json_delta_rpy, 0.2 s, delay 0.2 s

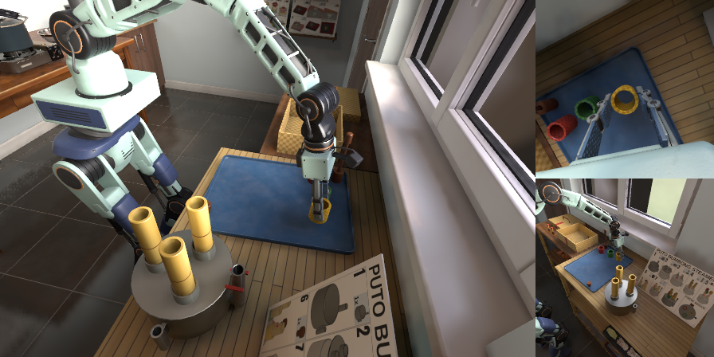R 702 -147 88, 21 -3 -98, -15 -99 -1, 49. Base. Camera 634 -643 586, -12 75 -66, 98 20 6

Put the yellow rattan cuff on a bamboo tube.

{"arm": {"grip": 0.29}}
